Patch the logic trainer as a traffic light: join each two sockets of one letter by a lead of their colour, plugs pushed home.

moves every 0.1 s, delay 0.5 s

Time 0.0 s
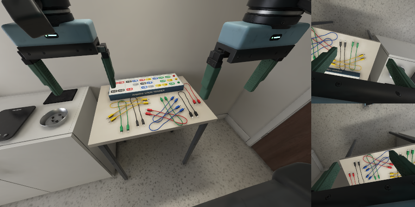C544 R539539301500600500403500477110e611509289 L456540306500600499403500477110e397501260 E487543

hold
B503499500
B512495500
B524489500
B536484501
B546480501
B553477501
B556476500
B558475500
B556476501
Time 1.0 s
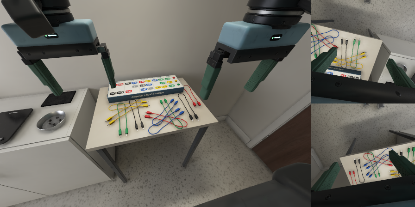C543 R539539301500600501403500477110e611509288 L456540306500600500403500477110e396501259 E487543

B553477501
B546480501
B537484500
B526489500
B514494500
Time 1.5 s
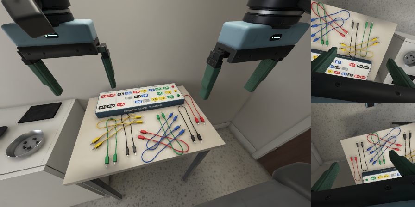C544 R539539301500600500403500477110e610509286 L456540306500600500403500477110e396501257 E487543

hold
hold
hold
hold
hold
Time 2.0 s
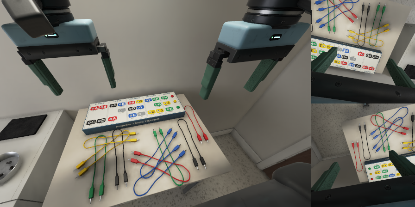C544 R539539301500600500403500477110e611509288 L456540306500600499403500477110e396501258 E487543

hold
hold
Re499503503
R501497500500500499500e491522520 L501496500e498522515
R500491499e485532530 L500490500e500540528
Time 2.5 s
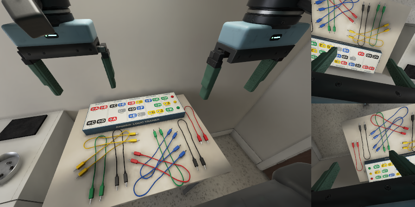C544 R539539301500600500403500477110e611509289 L456540306500600499403500477110e397501260 E487543

R499489501500500501500e489518519 L498489502e504540527
R499492501500500501500e496501505 L498492501e505522515
L500498499
hold
hold
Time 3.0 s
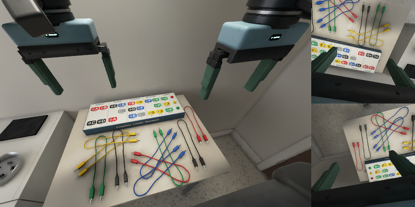C544 R539539301501600500403501477110e609514293 L456540306500600500403500477110e396506263 E487543

R500500501
hold
E508506
E527521
E547537
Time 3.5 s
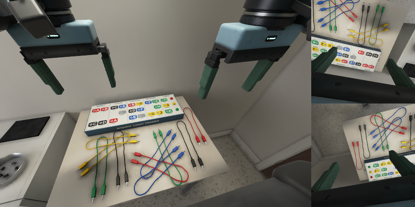C544 R538540302500600500403500477110e606521299 L456540307500600500403500477110e397520271 E487543

E555543
E542533
hold
hold
hold
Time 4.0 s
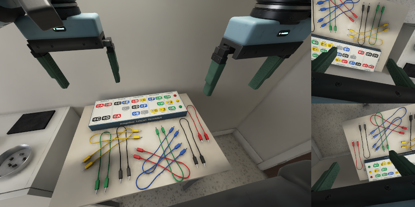C546 R543539300500600500402500482110e610520293 L460540310500600499402500483110e400519277 E490546

hold
hold
hold
R508511503497500500460e507501492 L501509500497495500460e498500499
R516523506495499500460e515503484 L503519501494489499460e496499498
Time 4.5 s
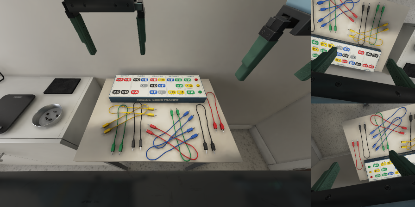C554 R554536293500600500400500500110e619518274 L475537317500600499400500500110e409516295 E500554

R523532508494498500460e518505480 L504524502492485499460e494497497
R526536509493497500460e517509481 L504526502492484499460e493494496
R527538509493498500460e515516486 L503528501491484498460e494501498
R527537509493498499463e512520491 L503527501491484497460e495509501
R527537509493498499500e510520492 L503528502492483497471e493515502
R526537509493498499500 L503528502492483496500e492517502
R526537509493497500500 L503528501492484495500
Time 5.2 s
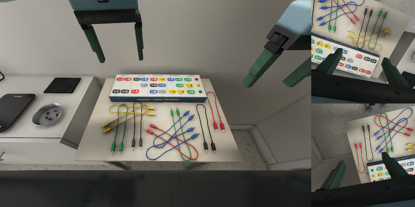C554 R560545295500600494400500498073e624519268 L476544317501600492401500486080e408516295 E500554

R526537509493497500500 L503527501492484495500
R523532507494498499500 L503528501492484495500
R518525505495499499500 L503528502493483494500
R509513503 L503527502494484494500e486526497
L503527501494484494500e488525497
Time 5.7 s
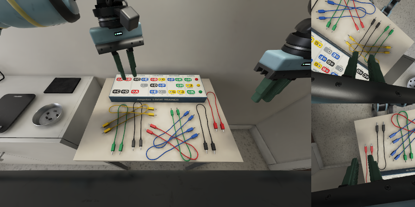C554 R574565300501598480400500494021e631529262 L477559318511597478410500456022e405520295 E500554

R500499500500500499500 L503527501494484493500
L503527502494483492500
L504528502495483492500
R500500501 L504528501496484492500
L504527501496484492500
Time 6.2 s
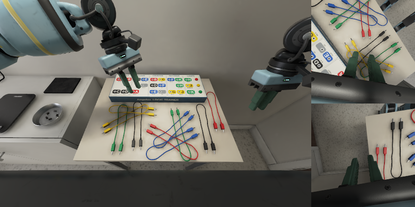C554 R584580303502595470400499491021e632535261 L479574319528591471428500431022e398533295 E500554

L504527501496483492500
L506527500497483491500
L506527500498484491500e487517488
L507524500498487492500
L507520500499491494500
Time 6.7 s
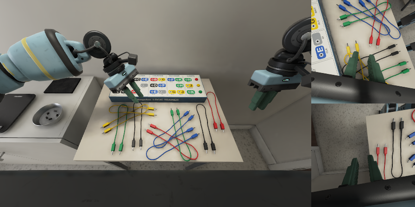C554 R585580303503595470400500491021e632535261 L481590319549583474453500412022e390545290 E500554

L504512499499495497500
L501504499500498499500
L500500500
hold
L501501500
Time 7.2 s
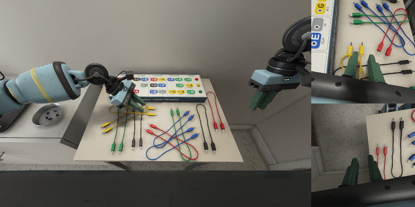C554 R585579303503595470400500491021e632535261 L484604319567573487480500402022e384555284 E500554

L506507499500498500500
L511514498500497500500
L512516498500498500500
L511515499500498500500
L510512499
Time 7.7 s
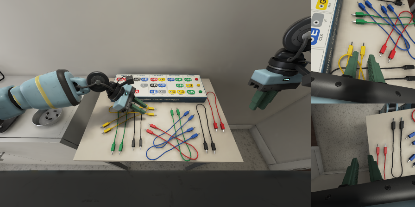C554 R585579303503595470400500491021e632535261 L485607319570571490485500401022e383558283 E500554

L508509499
L504505500
hold
hold
L500502500
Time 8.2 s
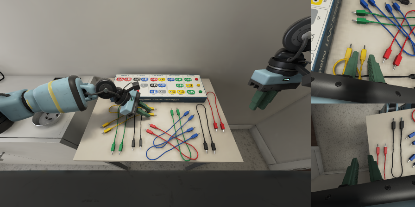C554 R585579303503595470400500491021e632535261 L491614318570571492489500401022e386561285 E500554

L500503500
hold
hold
L500502500
L500501500500500501478
R500500500
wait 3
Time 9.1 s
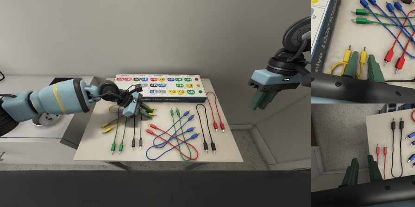C554 R585579303503595470400500491021e632535261 L492616318571570492489500401022e387562286 E500554

hold
L502488500500502501500
L503474498500504502500
L505460496501508503500e505476509
L507452494501511504500e510472512
L510448492501513504500e515472514
L512448491501513504500e517472514
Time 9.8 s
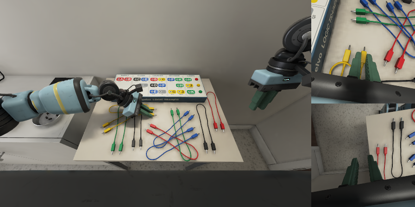C554 R585579303503595470400500491021e632535261 L492616318570571492489500401011e388562286 E500554

L512448490501513505500e521471514
L513449490501513505500e521471512
L513449490502513504500e524471511
L513450489502513504500e525470509
L513449489502513503500
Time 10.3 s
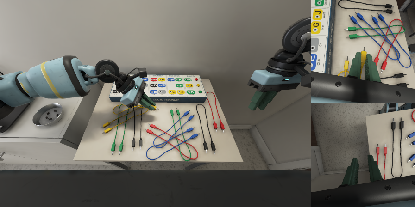C554 R585580303503595470400500491021e632535261 L496595316564575483474500404011e392550291 E500554

L513451490502513503500
L513450490502513504500
L514449490503513504500
L514449489503513503500
L514451490503513503500e535466495
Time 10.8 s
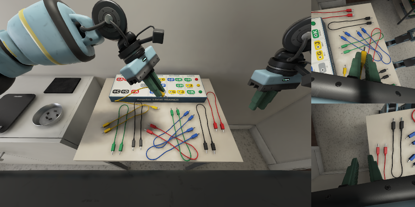C554 R584580303503595470400500491021e632535261 L502566311552580471451500413011e404534297 E500554

L515453494504513504500
L518459499506514505500
L517486509508514505500
L513514519509514506500
L508527523511514507500
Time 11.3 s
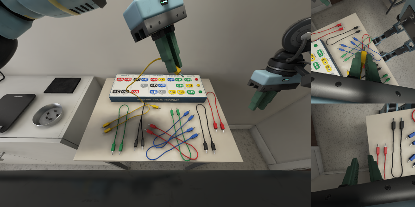C554 R584580303503595470400500491021e632535261 L510538305538585464431500428011e421518299 E500554

L506529521512513506500
L505529519513513505500
L505529518513513505500
L505528518513513505500
L505529519513513504500
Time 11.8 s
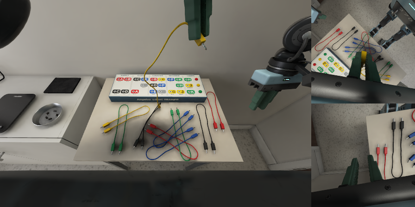C554 R584579303503595470400500491021e632535261 L518526308521592466414500448011e443506295 E500554

L505528519514513503500
L505528518514514502500
L505528518513514501500
L504528518513513501500
L504528518514513500500e494506504
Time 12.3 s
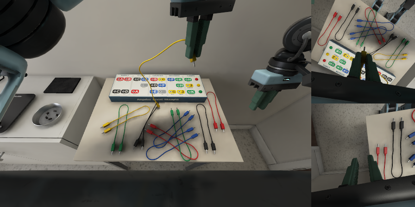C554 R584579303503595470400500491021e632535261 L521541318504599485404500471011e452509295 E500554

L505528518514513499500
L505527518513513499500
L505528518513513498500
L505529518513514497500
L504528517513514497500
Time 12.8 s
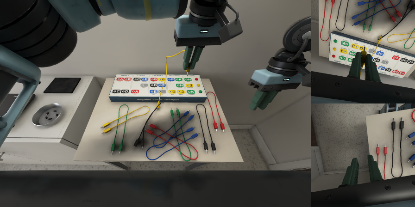C554 R584579303503595470400500491021e632535261 L523557328500599510400500497011e452514297 E500554

L504529517513513496500
L504529516513513495500
L503531514513513494500
L503532511512512494500
L502530506510509495500
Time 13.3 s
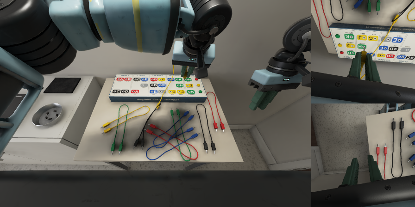C554 R584579303503595470400500491021e632535261 L526572338508594534403500522011e447520299 E500554

L501525502507506496500
L500513500504503498500
hold
L500500500
hold
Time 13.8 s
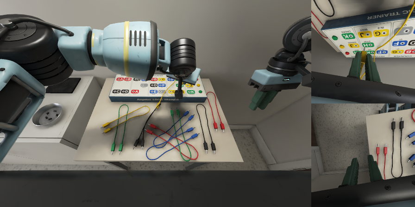C554 R585579303503595470400500491021e632535261 L528589346526582551411500546011e439530302 E500554

L500501500
L499505501
L498509502
L498509502
L499507501
L499506500
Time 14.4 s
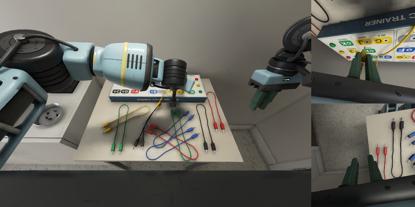C554 R585579303503595470400500491021e632535261 L528596346532577555414500551011e437535303 E500554

L500506500
hold
hold
hold
L500507501
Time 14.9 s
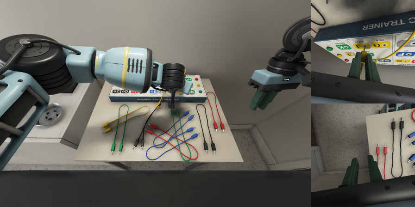C554 R585579303503595470400500491021e632535261 L528600347532577555414500551011e437537303 E500554

L500512501499500500500
L500515501
L501516501498500501500
L501515502
L500511501
L500506501499500501500
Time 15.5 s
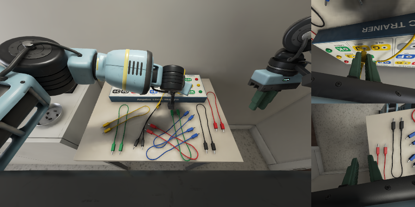C554 R585579303503595470400500491021e632535261 L528601347532577555414500551011e437538303 E500554

L500500501
L500498501
L500498500500500500500
hold
hold
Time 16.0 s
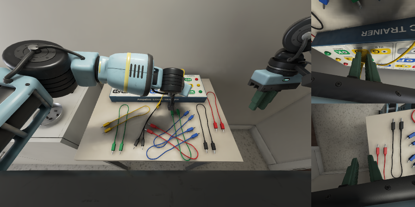C554 R585579303503595470400500491021e632535262 L528603347532577555414500551011e437540304 E500554

L500498500500500500511
hold
hold
hold
L499500500
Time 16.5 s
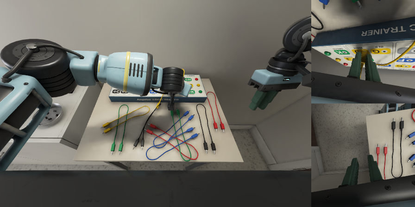C554 R584579303503595470400500491021e632535261 L527603347532578554414500551011e437539303 E500554

L497491497496500503500
L495481492491500506500
L493473487487500508500
L489473483484499509500
L485476479484498509500
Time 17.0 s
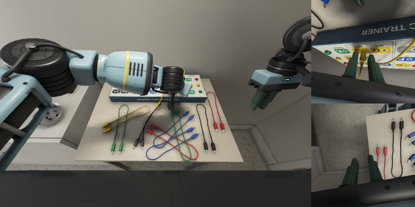C554 R585579303503595470400500491021e632535261 L527602347532578554414500551022e437539303 E500554

L482481476484498509500
L479488475484498509500
L477494474484498509500
L476500473483498509500
L476503474483499508500e494498499
